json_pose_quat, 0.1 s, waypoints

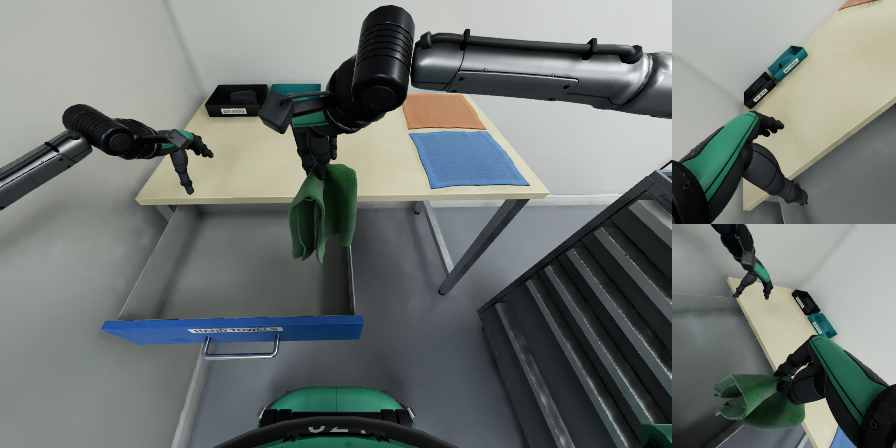R 468 39 1032, 5 4 -100, 81 58 7, 0, tips 9 36 124, 21 49 125, 5 53 128, -13 49 123, -28 49 109. L 603 333 925, 15 0 -99, -99 9 -15, 96, tips 15 12 123, 21 -104 125, 4 -106 125, -12 -107 121, -28 -104 102. Base. Head 0 44. Camera 132 0 1297, 63 0 -77, 0 -100 0
{"right": {"position": [0.468, 0.039, 1.032], "rotation": [0.014, 0.455, 0.890, 0.029], "gripper": 0.000, "thumb": [0.009, 0.036, 0.124], "index": [0.021, 0.049, 0.125], "middle": [0.005, 0.053, 0.128], "ring": [-0.013, 0.049, 0.123], "little": [-0.028, 0.049, 0.109]}, "left": {"position": [0.603, 0.333, 0.925], "rotation": [0.054, -0.674, 0.735, -0.052], "gripper": 0.096, "thumb": [0.015, 0.012, 0.123], "index": [0.021, -0.104, 0.125], "middle": [0.004, -0.106, 0.125], "ring": [-0.012, -0.107, 0.121], "little": [-0.028, -0.104, 0.102]}, "base": [0.000, 0.000, 0.000], "head": [0.002, 0.768]}

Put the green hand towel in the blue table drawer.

{"right": {"position": [0.457, 0.046, 1.024], "rotation": [0.016, 0.494, 0.869, 0.028], "thumb": [0.021, 0.078, 0.102], "index": [0.018, 0.026, 0.113], "middle": [0.005, 0.036, 0.118], "ring": [-0.012, 0.047, 0.122]}, "left": {"rotation": [0.058, -0.674, 0.734, -0.055], "index": [0.021, -0.106, 0.124], "ring": [-0.013, -0.107, 0.121]}, "head": [-0.015, 0.766]}
